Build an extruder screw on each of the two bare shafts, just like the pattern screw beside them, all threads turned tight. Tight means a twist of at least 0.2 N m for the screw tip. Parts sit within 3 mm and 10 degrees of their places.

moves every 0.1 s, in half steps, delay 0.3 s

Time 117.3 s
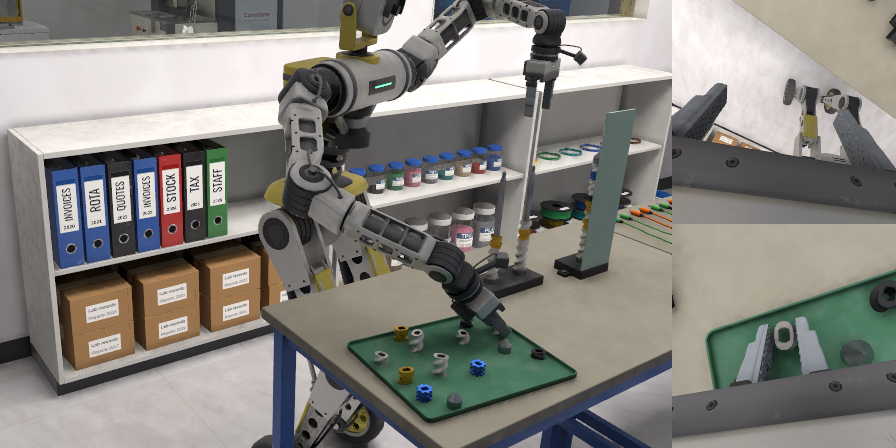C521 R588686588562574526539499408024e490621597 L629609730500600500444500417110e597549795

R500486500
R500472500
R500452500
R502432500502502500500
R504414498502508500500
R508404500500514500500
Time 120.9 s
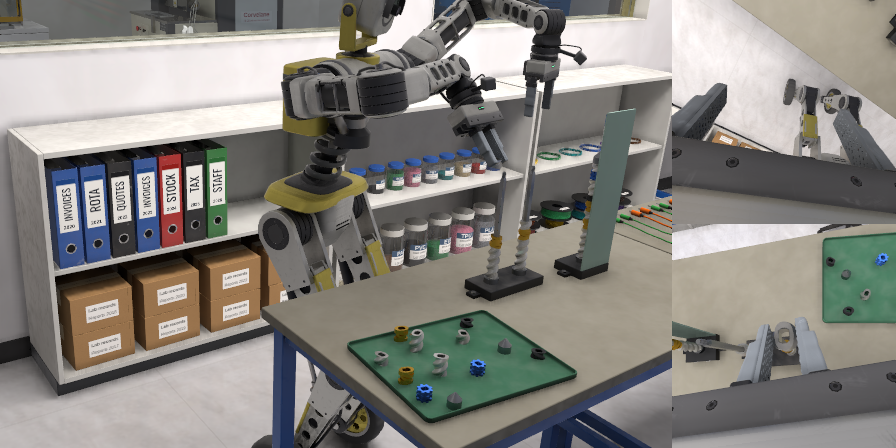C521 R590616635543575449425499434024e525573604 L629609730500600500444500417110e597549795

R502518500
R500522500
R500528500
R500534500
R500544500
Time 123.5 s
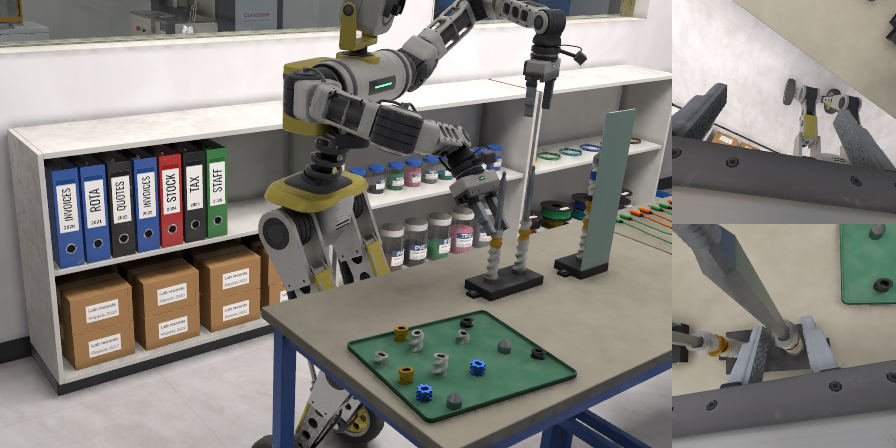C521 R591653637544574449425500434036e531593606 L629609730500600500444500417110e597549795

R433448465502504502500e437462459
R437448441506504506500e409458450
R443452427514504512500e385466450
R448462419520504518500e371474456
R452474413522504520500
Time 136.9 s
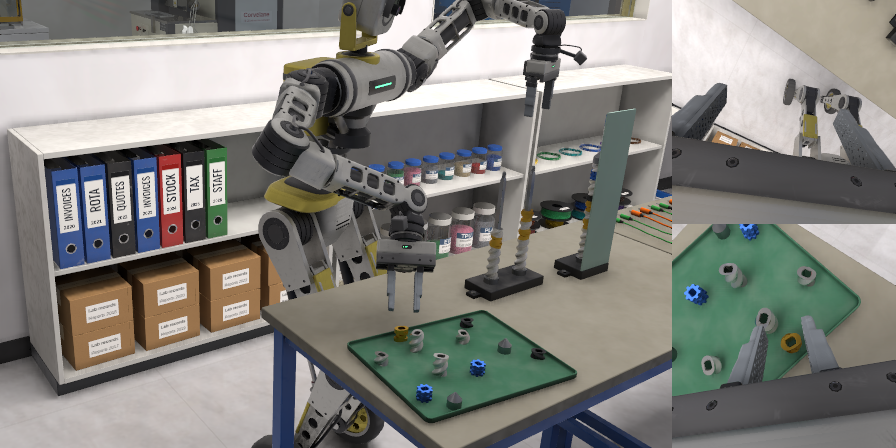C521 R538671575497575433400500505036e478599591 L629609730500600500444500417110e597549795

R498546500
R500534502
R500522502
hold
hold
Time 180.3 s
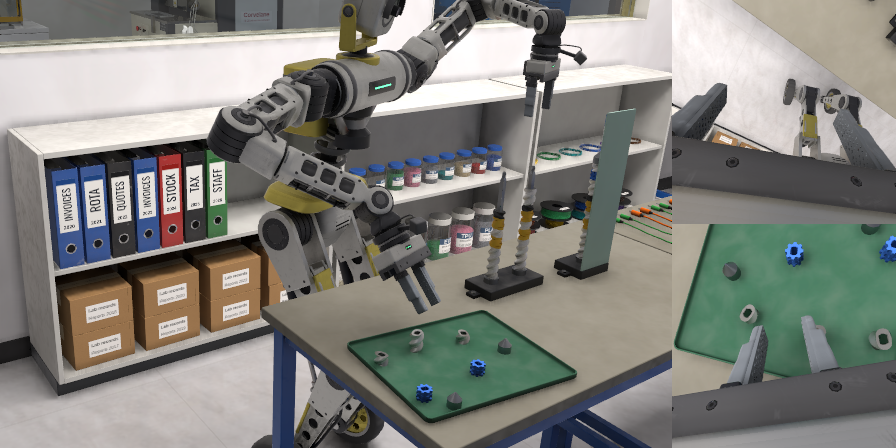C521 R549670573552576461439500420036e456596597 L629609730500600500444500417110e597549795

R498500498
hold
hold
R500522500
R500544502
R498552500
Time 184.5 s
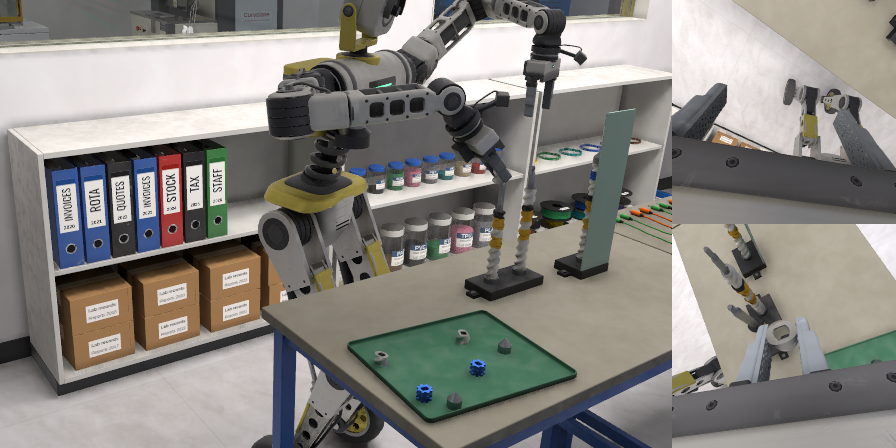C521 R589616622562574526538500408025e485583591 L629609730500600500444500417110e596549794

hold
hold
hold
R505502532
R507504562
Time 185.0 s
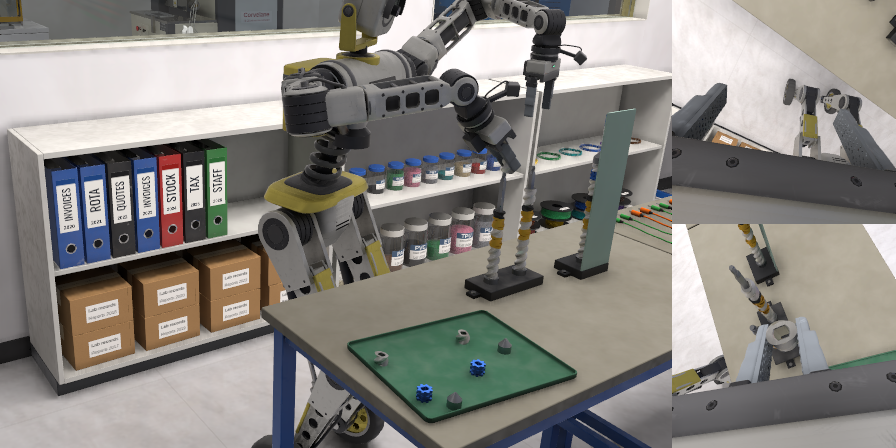C521 R592614626561574528541500409025e490582591 L629609730500600500444500417110e596549794

R507506560
R505508540
R502512518
R500514506
R498518502
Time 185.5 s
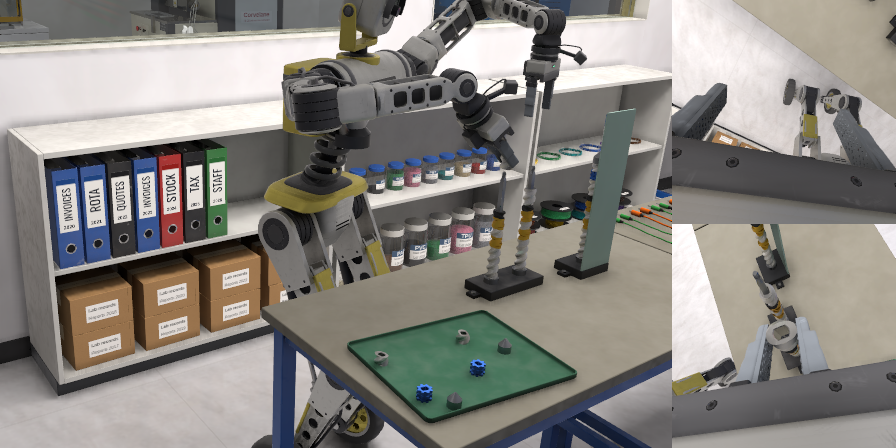C521 R593615637561575527541500409025e495581591 L629609730500600500444500417110e596549794

R500522500
R500528500e496504498
R500534500
R500548500
R500562500
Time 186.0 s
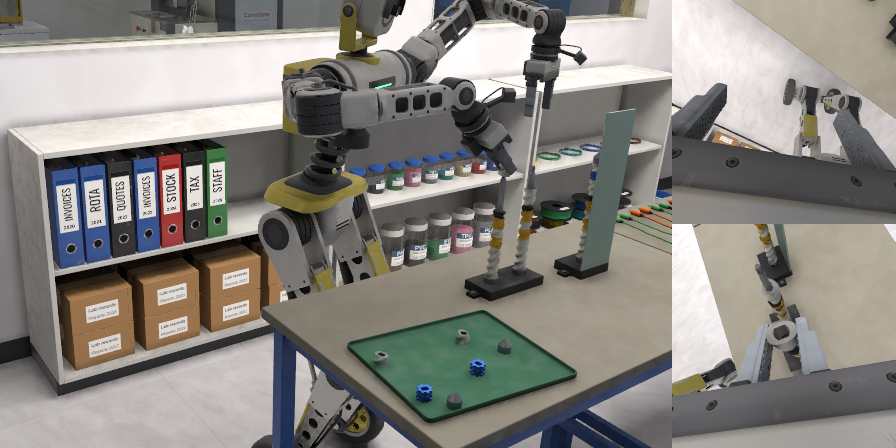C521 R593620638561574528541500409025e495582591 L629609730500600500444500417110e596549794

R500564498
R500556498
R500540500
R500524500
hold
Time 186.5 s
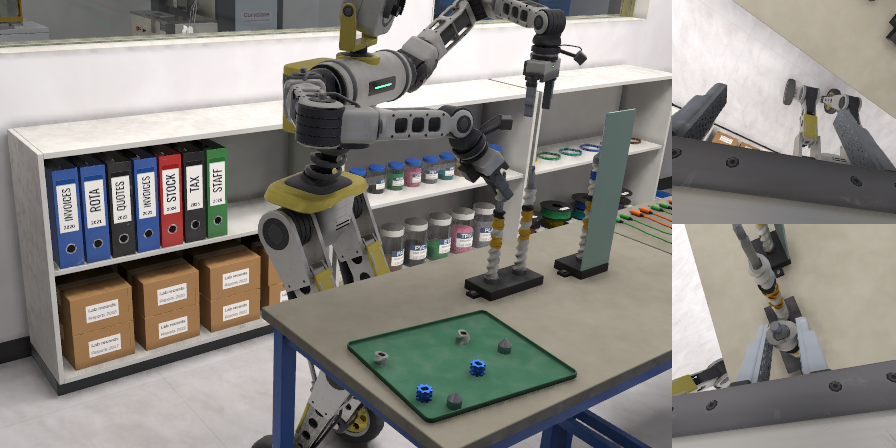C521 R593634638561575528542500409025e495587591 L629609730500600500444500417110e596549794

hold
R500500500
hold
R500500500500500500511
hold
hold
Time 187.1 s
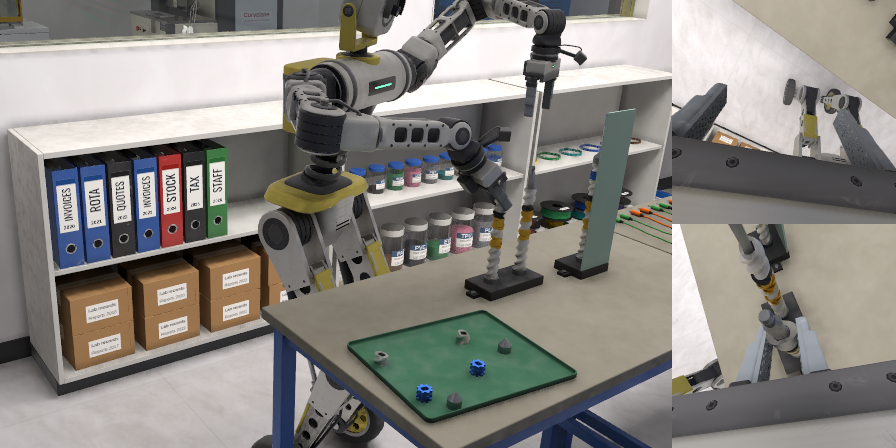C521 R593639638561574528541500409025e495590591 L629609730500600500444500417110e596549794

hold
R498498498
R484488492
R468478483
R457476461500506500500
R457482437500512500500e430490499
R458500417500520500500
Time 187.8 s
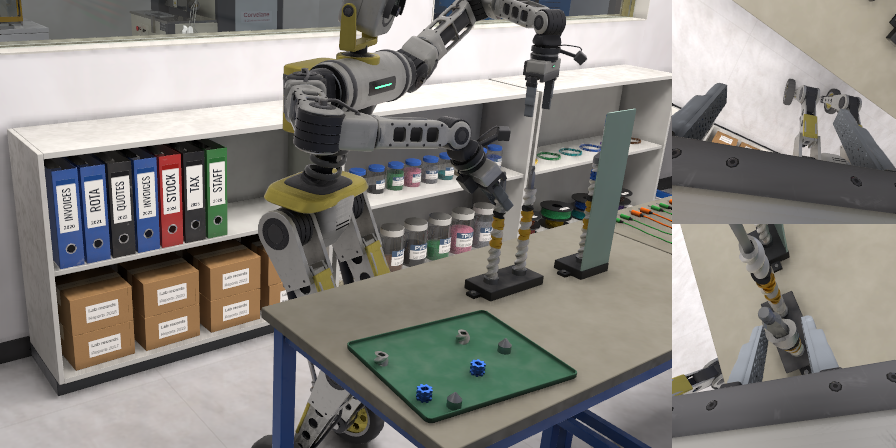C521 R591637637561574528541500409036e491589590 L629609730500600500444500417110e596549794

R460520403502528500500
R462532397500534500500
R464536397500538500500
R466536401500540500500
R466536407500538500500
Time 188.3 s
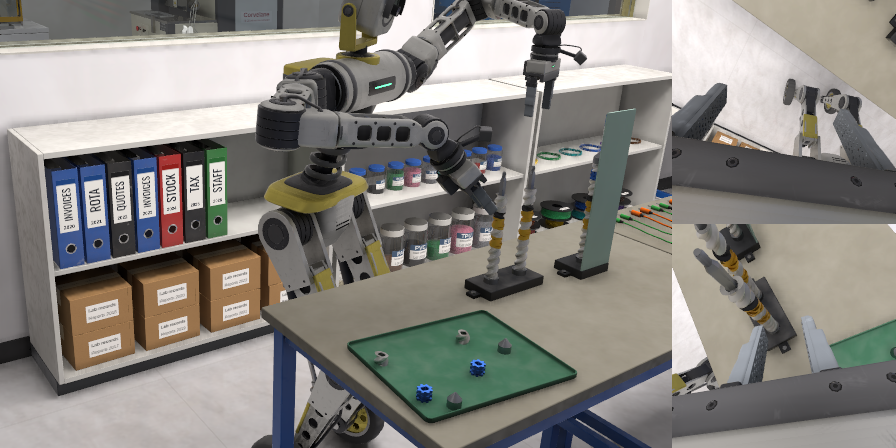C521 R579637616565574517525500403036e472590591 L629609730500600500444500417110e596549795

R466536411500538500500
R468534413500540500500
R468534413498540500500
R468536415498538500500
R466536415500538502500e494498500
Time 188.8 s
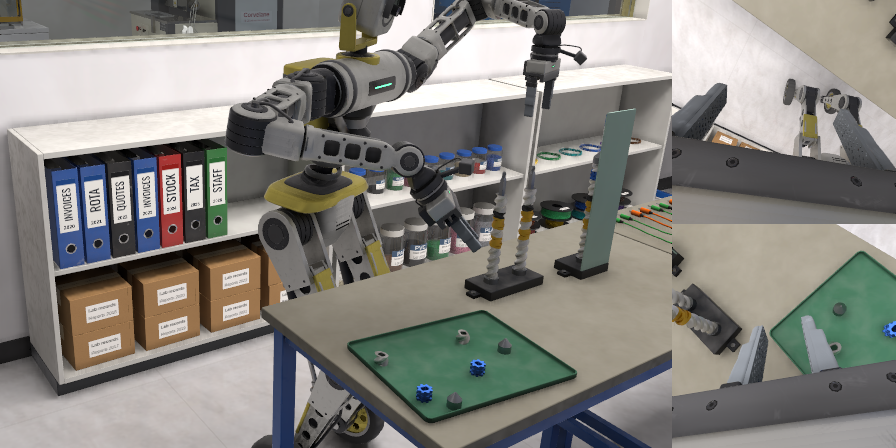C521 R570647591567574493489501401036e462593594 L629609730500600500444500417110e596549795

R466536417500538502500
R468534415500538500500
R466538413500538500500
R464538409500538500500
R462540407500540500500
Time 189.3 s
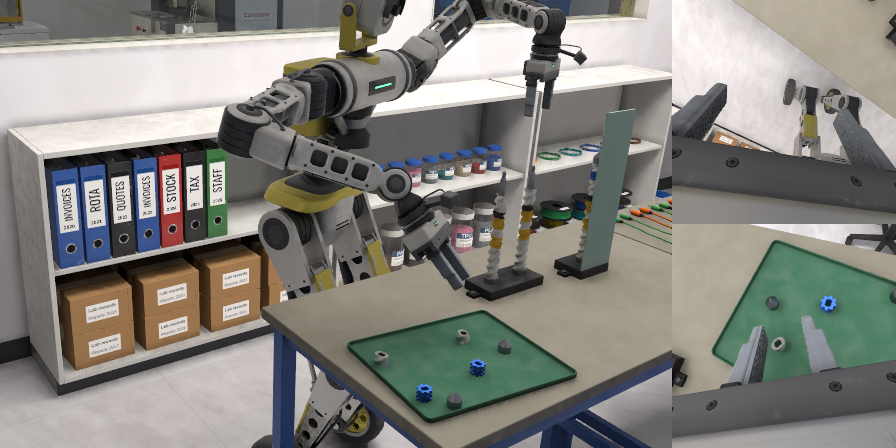C521 R561656568559574470454500411036e461594594 L629609730500600500444500417110e596548794

R460540405498538500500
R460540405498534500500
R464536413500528500500
R469528427500524500500e528506493
R477520446498516500500
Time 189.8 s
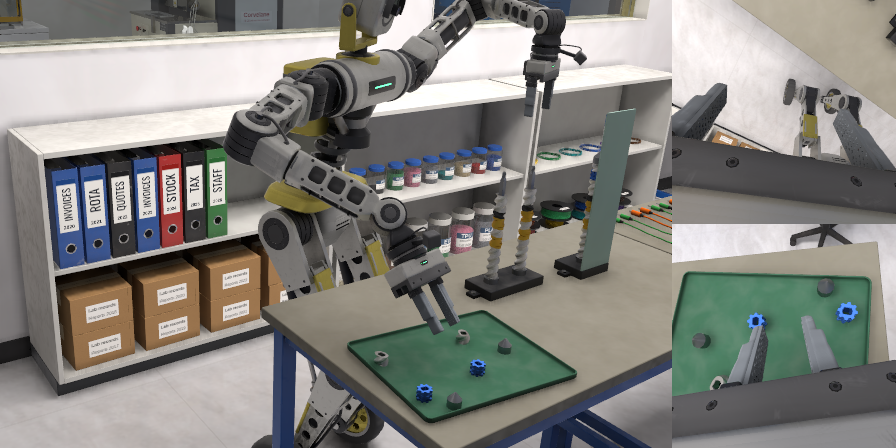C521 R551667542545574451426500432036e466597593 L629609730500600500444500417110e596548794

R485512464498510500500
R492508482
hold
hold
R500500502
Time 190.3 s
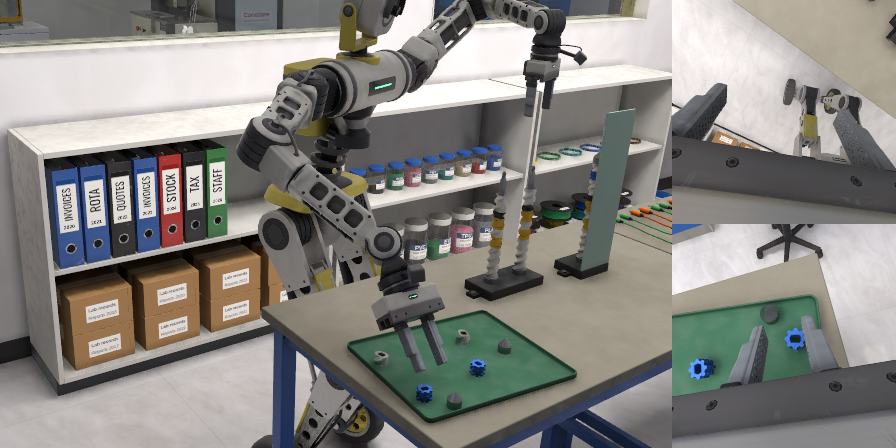C521 R545673527537574444416500446036e471599592 L629609730500600500444500417110e596549794

R500504502
R498520500
R498540500
R498548500
R500546500
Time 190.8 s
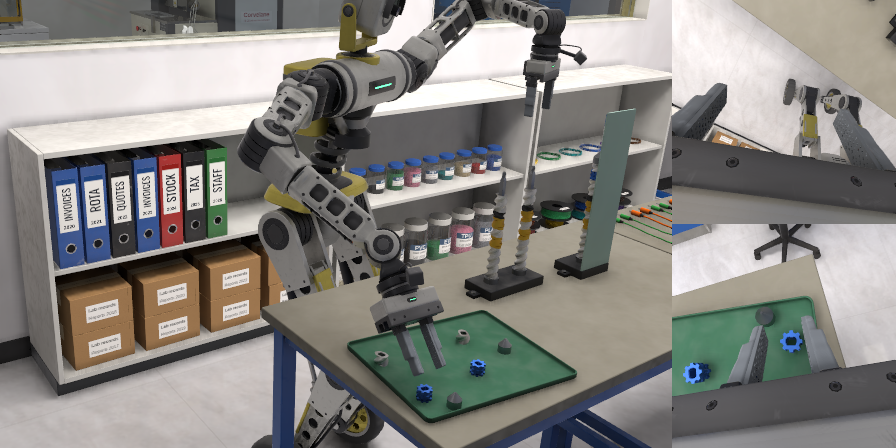C521 R545675527537574444416500446036e471600592 L629609730500600500444500417110e596549794

R500534500
R500522500
hold
hold
hold
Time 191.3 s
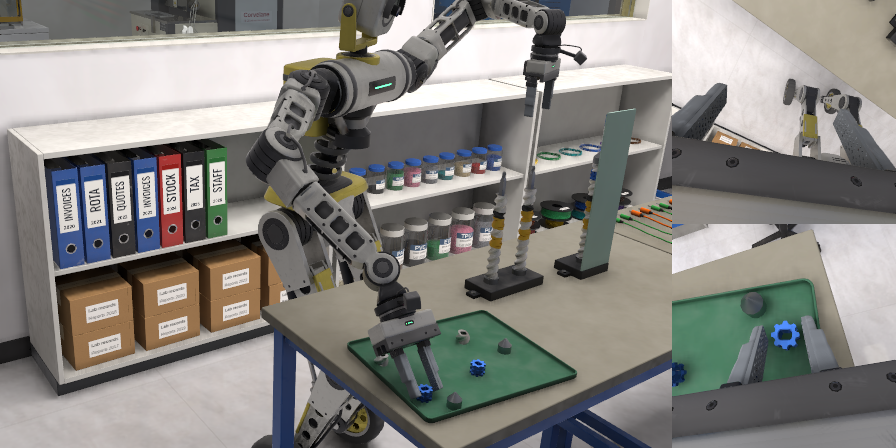C521 R545685527537574444416500445036e475604592 L629609730500600500444500417110e596549794

R500500498500500502464
hold
hold
hold
R500494502
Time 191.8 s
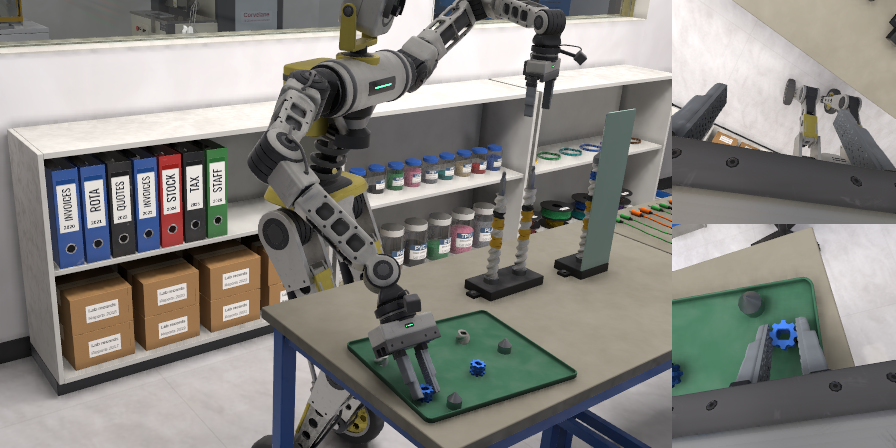C521 R545686526536574444416500445025e476605592 L629609730500600500444500417110e596549794

R500480502
R504462502
R510448510
R524440526
R541434543e492474498
R553434555500500498500e498474498
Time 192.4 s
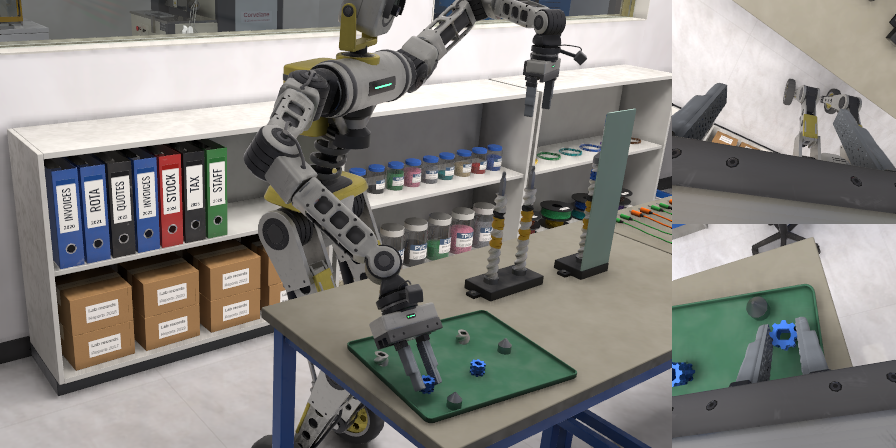C521 R546678528536574444416500445025e473602592 L629609730500600500444500417110e596549794

R555436561498500498500
R553438563494500496500
R553440567492500494500
R551440569492500494500
R549442571492500494500
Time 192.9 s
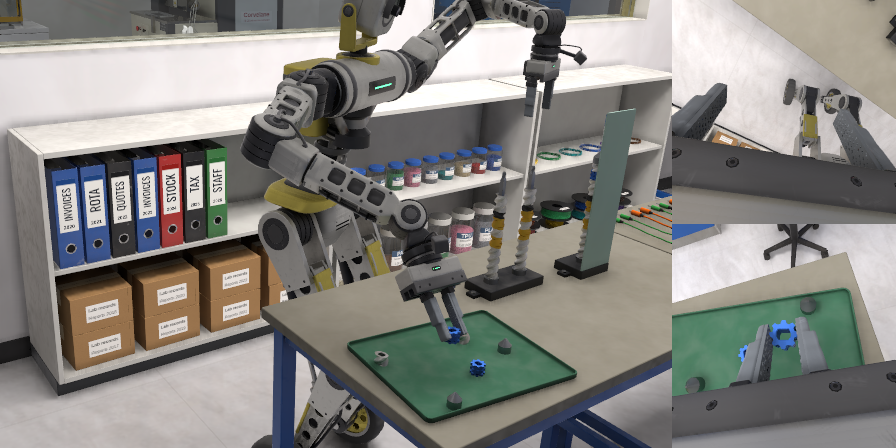C521 R558661542537573442416500446025e472596592 L629609730500600500444500417110e596549794

R545442571490498494500
R543442575490498494500e528486495
R541444577494496494500
R542446579494494496500
R540448581496494498500
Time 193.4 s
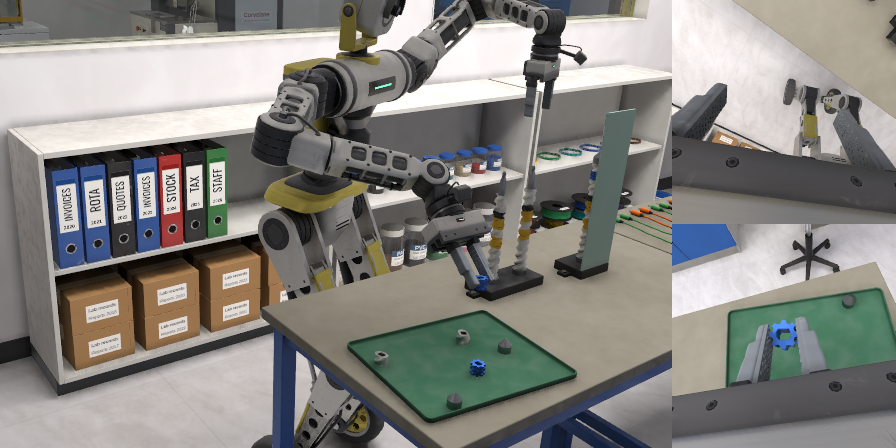C521 R571645562542565437417500445025e478594591 L629609730500600500444500417110e596548794

R538450583498494498500
R536450585500492500500
R534452587500492502500e556478503 Le500500500
R532456589502492502500e562476507
R530458591504492502500e564478511
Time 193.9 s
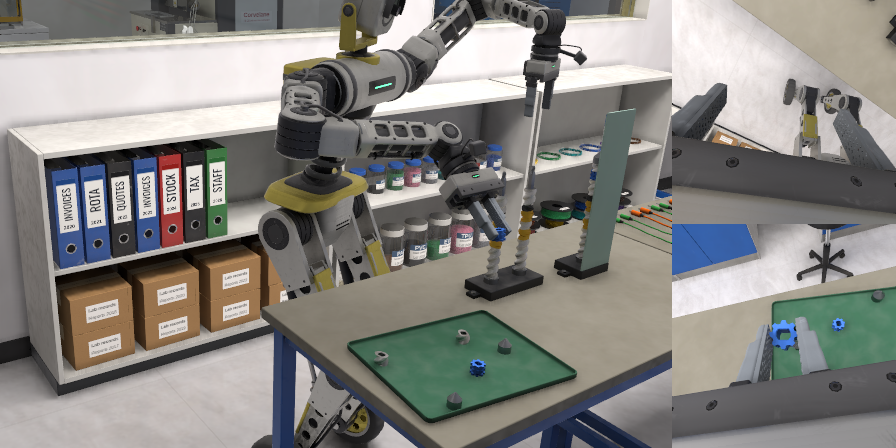C521 R581631584547562437420500440025e489592590 L629609730500600500444500417110e596548794

R528460591506492504500e566474515
R526462594508492506500
R526464596508492508500
R526470598508492508500
R526476600508492508500
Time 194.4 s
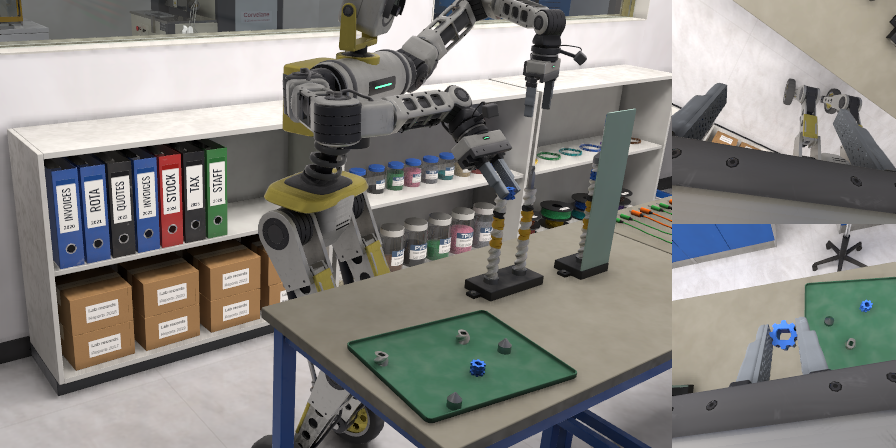C521 R589619609550566444425500434025e507585593 L629609730500600500444500417110e596548794

R526482600508492508500
R524490594508494506500e569480545
R524498582506494504500e557472545
R519504564e541470537
R515508544e529482527
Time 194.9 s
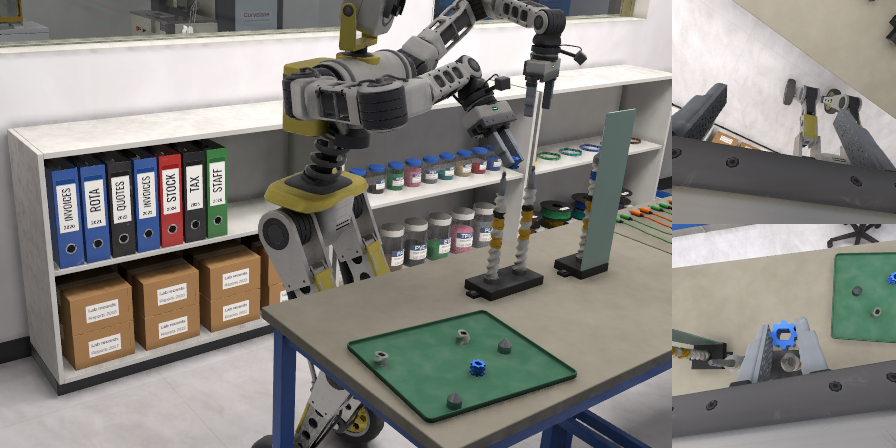C521 R596613635548573452429500429025e527580604 L629609730500600500444500417110e596548794

R508506524500498500500
R504502510
hold
hold
hold
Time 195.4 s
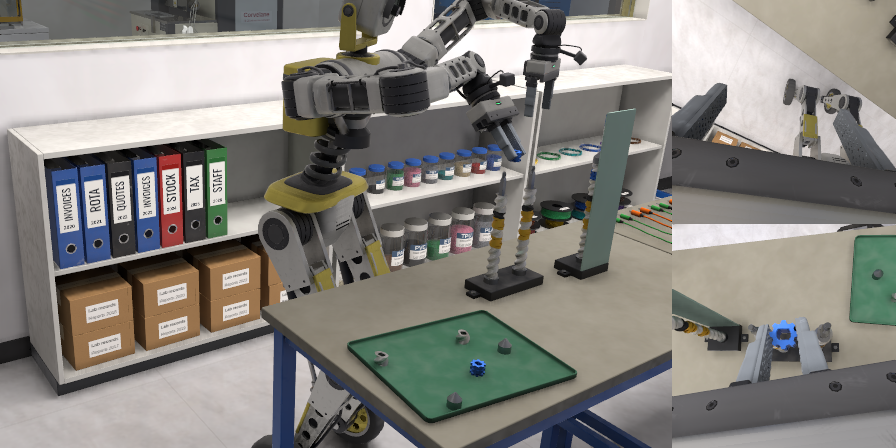C521 R599615646549574454431500428025e534575610 L629609730500600500444500417110e596548794

R530504507
R558506515
R556508517
R538508511500500500500
R518510506
R506514502
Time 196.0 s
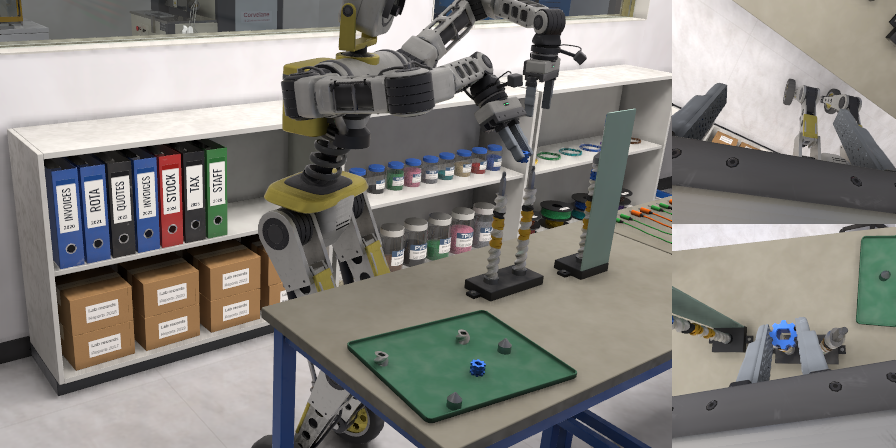C521 R607615648548575454431500428025e539576615 L629609730500600500444500417110e596548794

R502518502
R500522500
R500528500
R500534500
R500540500
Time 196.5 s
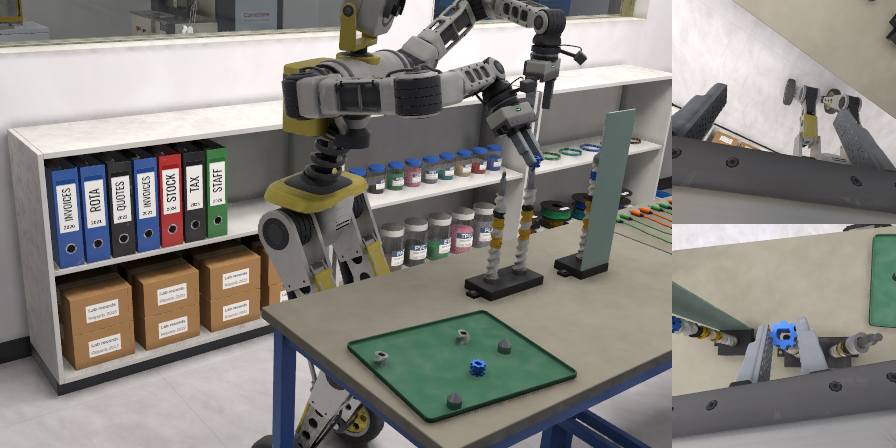C521 R611619649548575454431500428025e541578617 L629609730500600500444500417110e596548794

R500544500
R498534500
R500518500
hold
R500502500
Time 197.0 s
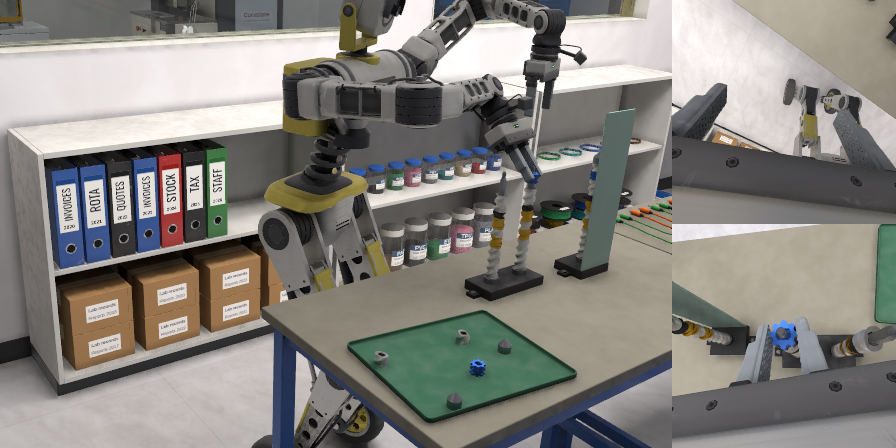C521 R611628649548574454431500428025e542583616 L629609730500600500444500417110e596548794

hold
hold
R500502500500500500511
hold
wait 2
R492492506
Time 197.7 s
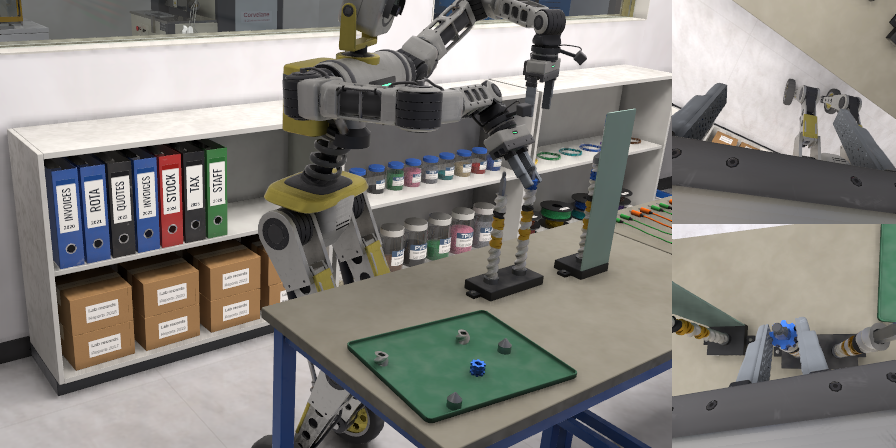C521 R611631649549574454431500428036e542584616 L629609730500600500444500417110e596549794

R480482518
R462470521
R442462515
R428458493e465454473
R419458468502500502500e443444459
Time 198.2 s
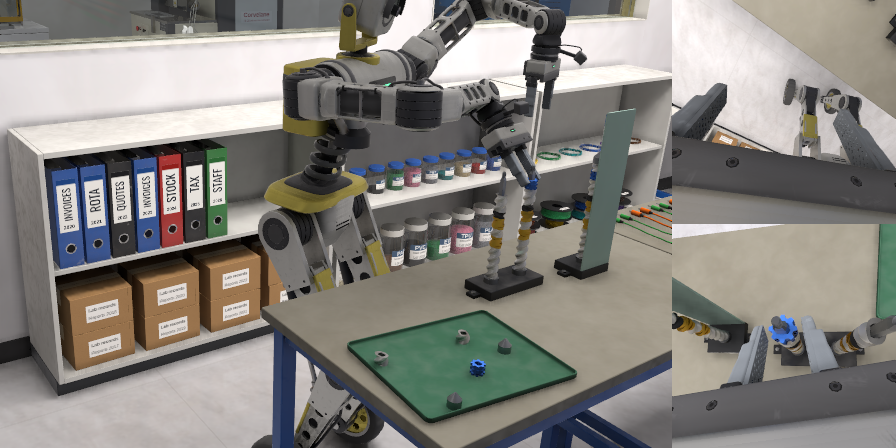C521 R608628652549574454431500428036e542583616 L629609730500600500444500417110e596548794

R419464444506500508500e421466440
R425476425512502516500e405488432
R436492411518502520500
R448506405522500524500
R456522403522500524500
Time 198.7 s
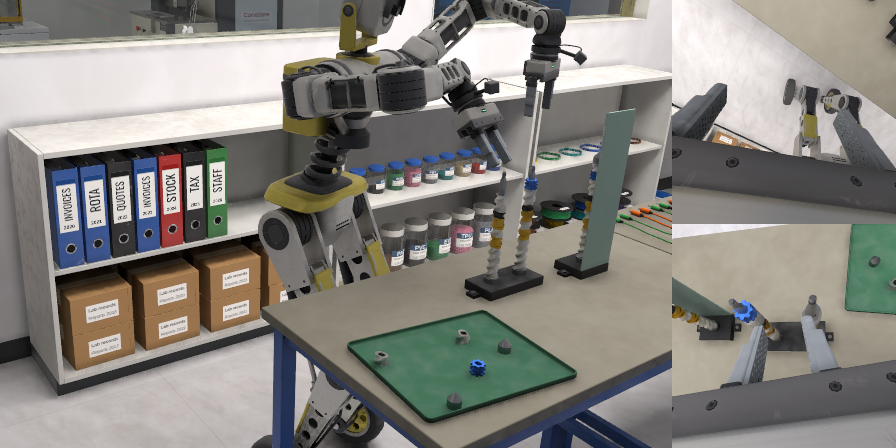C521 R588618645546577456431500427036e525574604 L629609730500600500444500417110e596548795

R466534403520502522500
R474546404516502520500
R482552404514504516500
R486556406510504510500
R488558408504504506500
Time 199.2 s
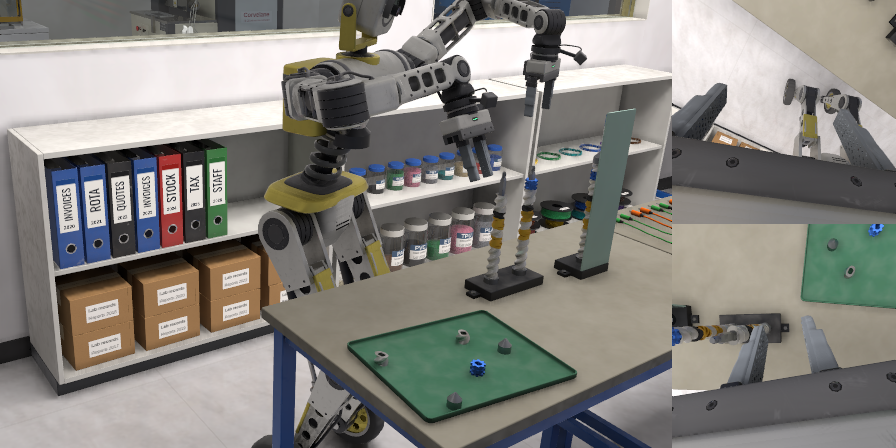C521 R576621621531591471431501428036e503580593 L629609730500600500444500417110e596549795

R492562408500504500500
R496566410496504496500
R496568410490504490500
R498568412484504486500
R500570412480502482500
